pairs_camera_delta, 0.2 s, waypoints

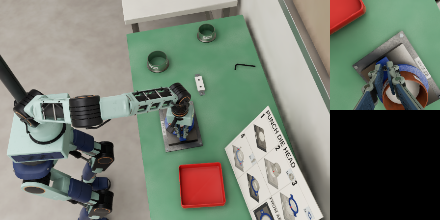R 70 96 1562, 8 53 85, -98 -12 17, 11. Base. Camera 1446, -8 -53 -85

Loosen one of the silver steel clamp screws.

position x=-1 y=+1 z=+0 rotation rx=-2.3 ry=-15.7 rz=-24.8 grip=-4 | base forward=+0 left=+0 turn_left=+0.0
